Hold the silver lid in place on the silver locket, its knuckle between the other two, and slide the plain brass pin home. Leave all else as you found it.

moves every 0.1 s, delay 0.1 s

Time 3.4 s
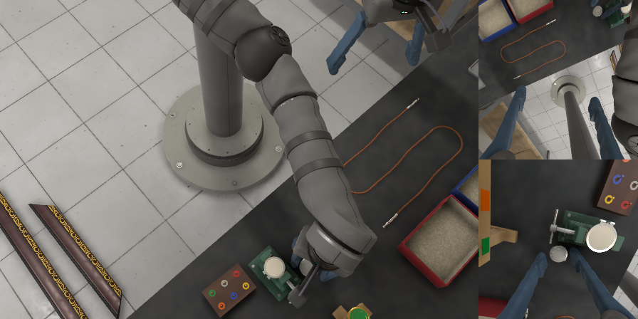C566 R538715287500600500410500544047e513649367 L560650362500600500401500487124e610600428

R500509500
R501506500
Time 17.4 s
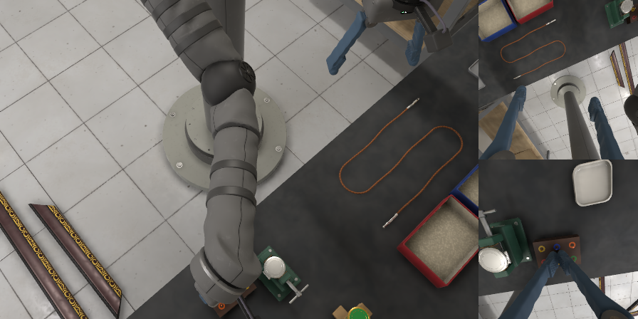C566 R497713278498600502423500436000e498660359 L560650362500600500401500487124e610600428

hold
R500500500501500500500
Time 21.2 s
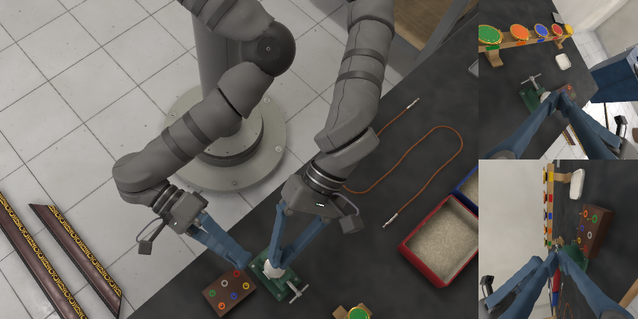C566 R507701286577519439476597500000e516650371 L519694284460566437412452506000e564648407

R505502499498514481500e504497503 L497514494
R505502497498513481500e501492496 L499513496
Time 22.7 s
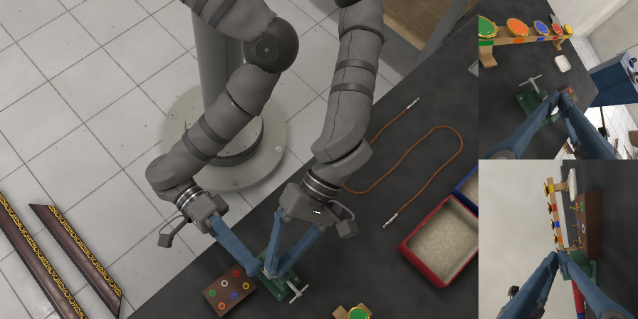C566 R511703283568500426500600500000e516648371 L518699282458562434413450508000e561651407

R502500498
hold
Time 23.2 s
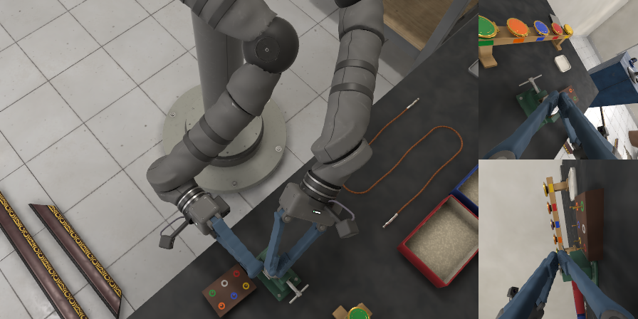C566 R512703282568500426500600500000e516648371 L518699282458562434413450508000e561651407

R502500498
R502500497
R503500496
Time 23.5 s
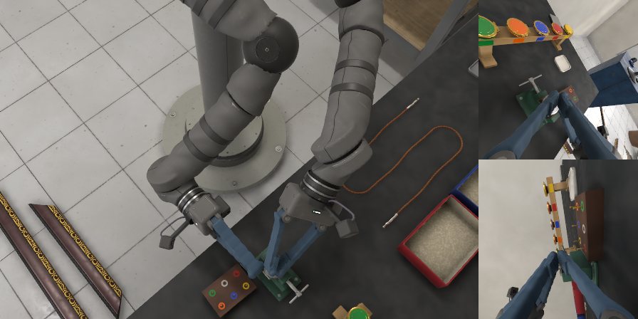C566 R512703282568500426500600500000e516648371 L518699282458562434413451508000e561651407

hold
hold
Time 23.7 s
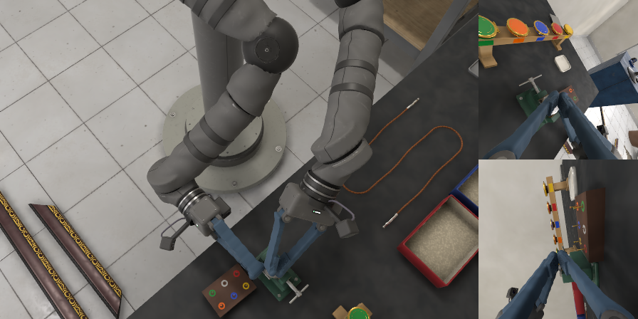C566 R512703282568500427500600500000e516648370 L518699282458562434413451508000e561651407

hold
R501500498500501500510
R501500499
R500500500
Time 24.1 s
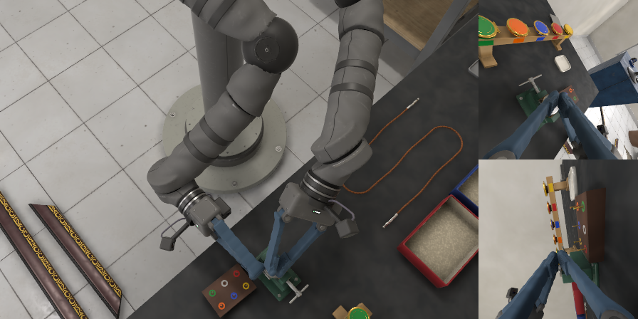C566 R512703282568500426500600500000e516648371 L518699282458562434413451508000e561651407

R499500502
R497500503500500500505
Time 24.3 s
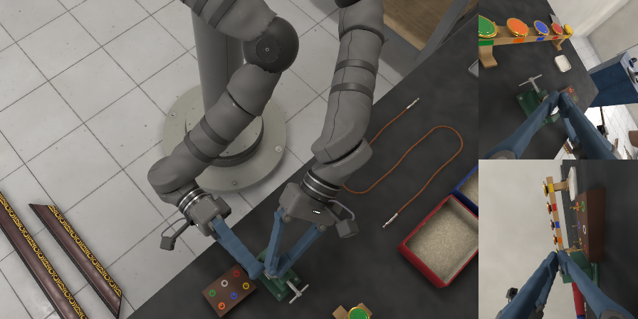C566 R512703282567500426500600500010e516648371 L518699282458562434414450508000e561651407

R496498505500500500492
R495500506e499499498
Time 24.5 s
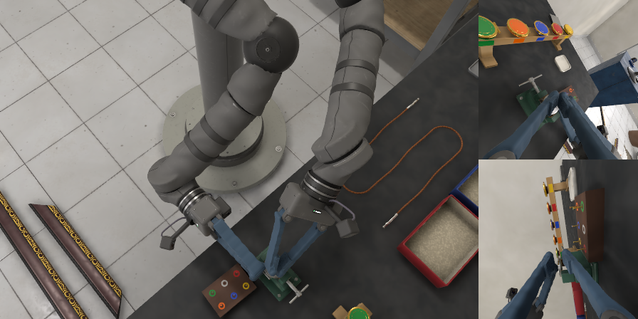C566 R512703282567500426500600500016e517648371 L518699282458562434414450508000e561651407

R495500506
R495500505
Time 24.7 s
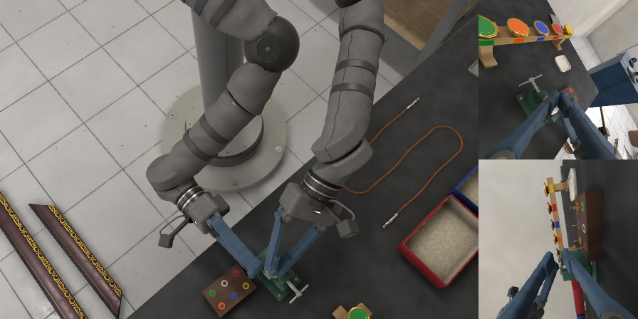C566 R511703283567500426500600500011e517648371 L518699282458562434413450508000e561651407

hold
hold
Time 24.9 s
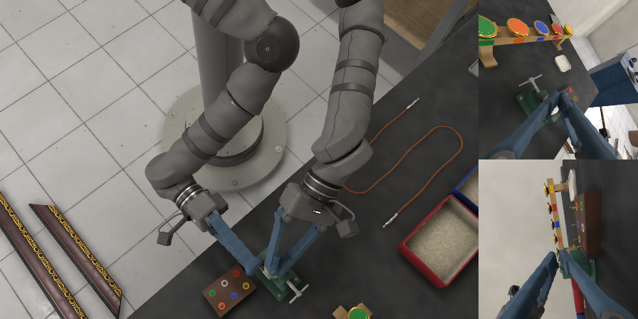C566 R510702284567500426500600500006e517648371 L518699282458562434413451508000e561651407

hold
R500500500500500500494
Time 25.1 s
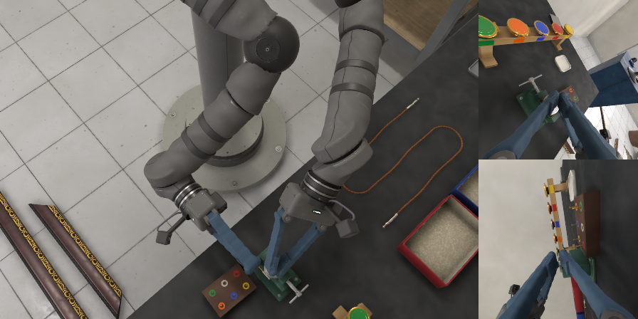C566 R510703284567500426500600500006e517648371 L518699282458562434413451508000e561651407

hold
R501500499
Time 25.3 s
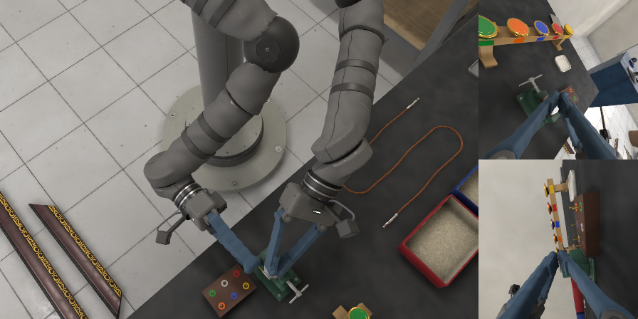C566 R510703285567500426500600500000e517648371 L518699282458562434413451508000e561651407

R502500498
R504500496
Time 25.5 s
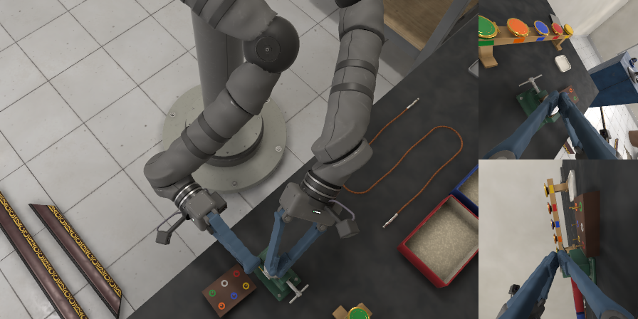C566 R510703284567500426500600500000e517648371 L518699282458562434413451508000e561651407

R504500495
R504500495
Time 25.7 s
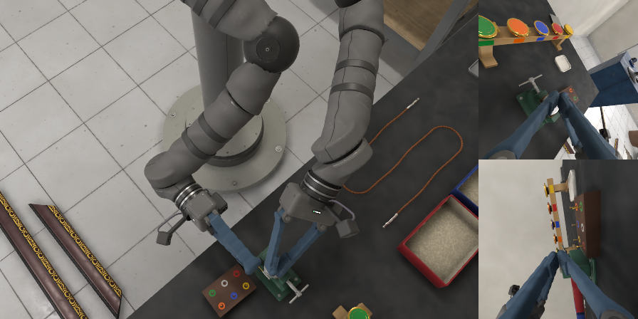C566 R511703284567500426500600500000e517648371 L518699282458562434413451508000e561651407

R504500495
R504500496
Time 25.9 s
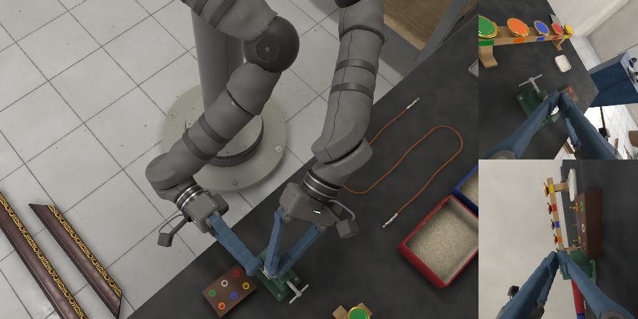C566 R511703283567500426500600500000e517648371 L518699282458562434413451508000e561651407

R504500496
R504500496
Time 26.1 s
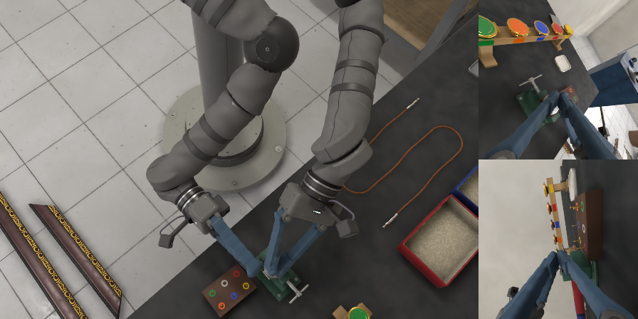C566 R512703283567500426500600500000e517648371 L518699282458562434413451508000e561651407

R502500497
R500500499
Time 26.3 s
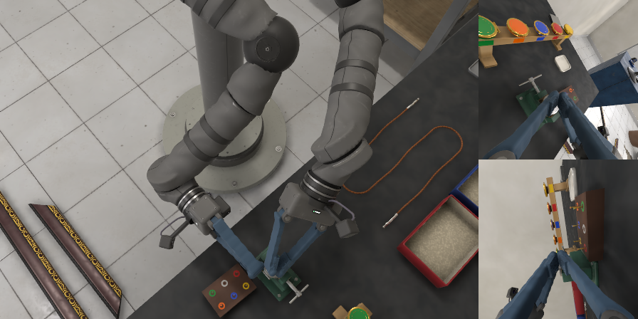C566 R512703282567500426500600500000e517648371 L518699282458562434413451508000e561651407

R499500499
R499500498
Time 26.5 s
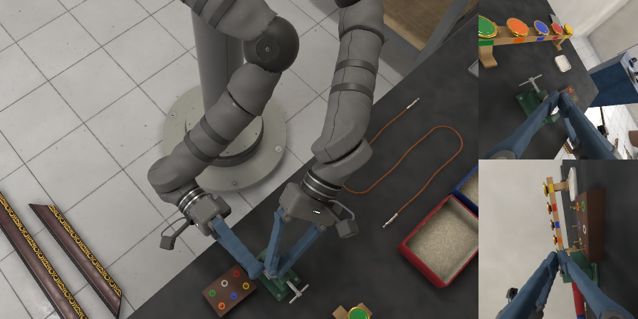C566 R512703282567500426500600500000e517648371 L518699282458562434413451508000e561651407

R500500497
R502500496
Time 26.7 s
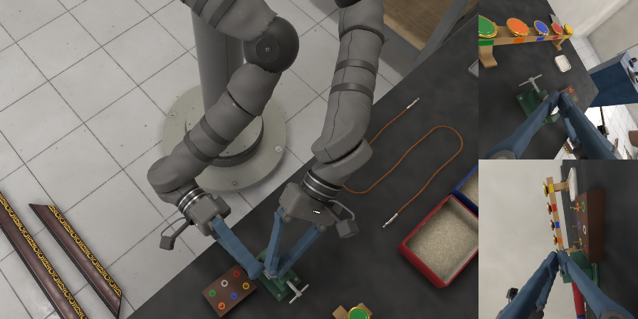C566 R512703282567500426500600500000e516648370 L518699282458562434413450508000e561651407

R503500495
R504500496
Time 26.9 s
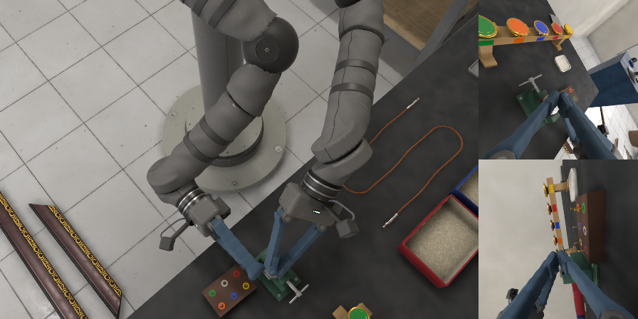C566 R512703281567500426500600500000e516648370 L518699282458562434413451508000e561651407

hold
R503500496
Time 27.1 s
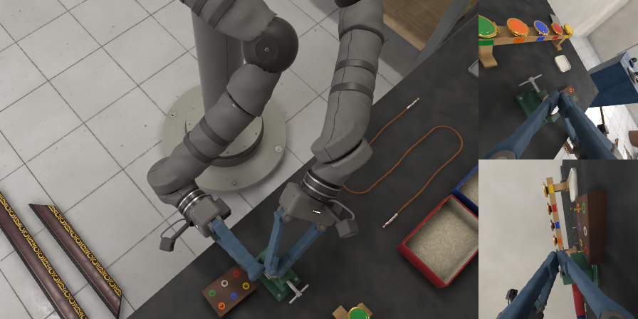C566 R512703281568500426500600500000e516648370 L518699282458562434413451508000e561651407

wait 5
L501501499
hold
hold
hold
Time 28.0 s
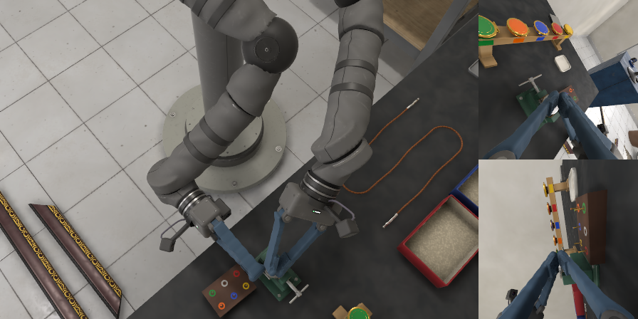C566 R512703281568500426500600500000e516648370 L518699282458562434413450508000e561651407

R493497508e501497499 L502489502
R483492519500500499514e502496500 L504476505500500501540
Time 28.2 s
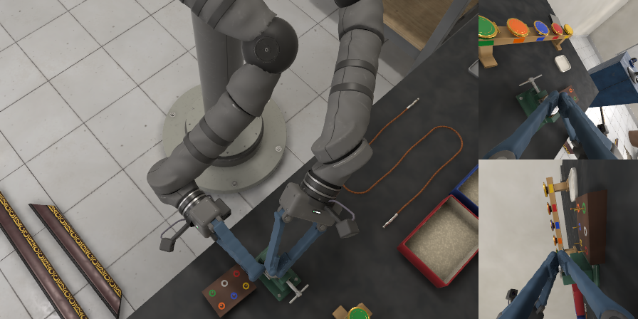C566 R512702281567500426500600500000e516648370 L518698282458562434413451508000e561651407

R471483533e504494501 L509463514499500501540
R467476538e504494503 L513461522500500500540
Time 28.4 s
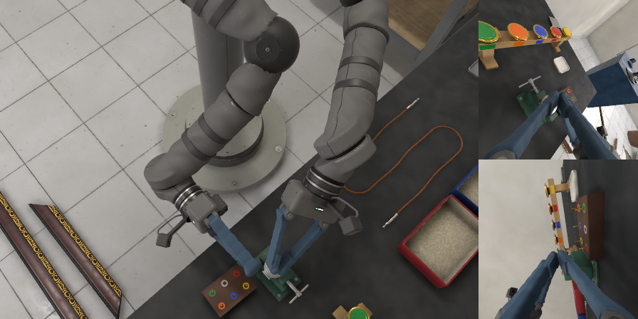C566 R508700286567500426500600500000e517647371 L519693284458562433414450508000e566651408

R475480529e503495502 L512472520500500500540
R486489517 L507484513500500500535
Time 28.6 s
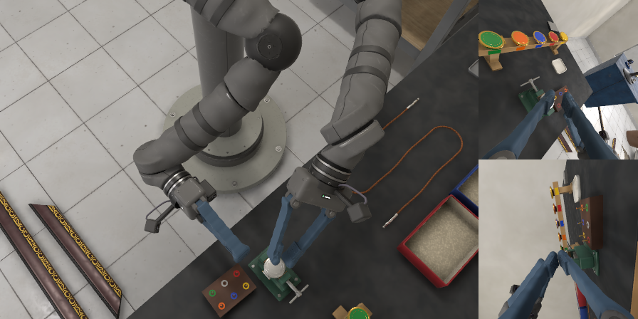C566 R503696292567500426500600501020e518645371 L522687288459562433414450508040e573651411

hold
hold
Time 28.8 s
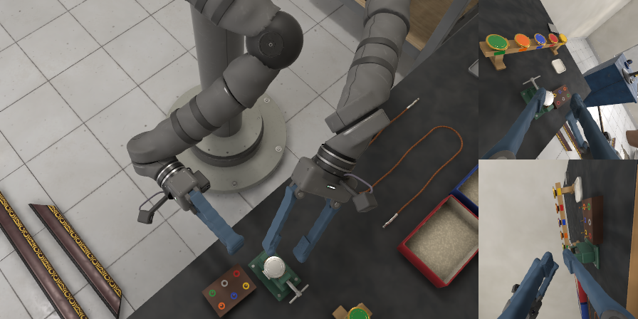C566 R501695293567500426500600500020e518645371 L522686289459562433414450508050e575651412

hold
hold
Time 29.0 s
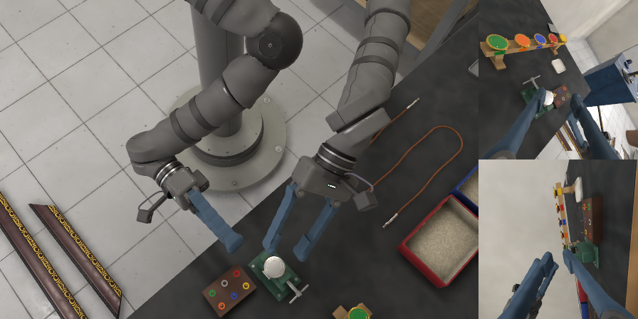C566 R501695293568500426500600500020e518645371 L522685289459562433414450508050e575651412

hold
hold
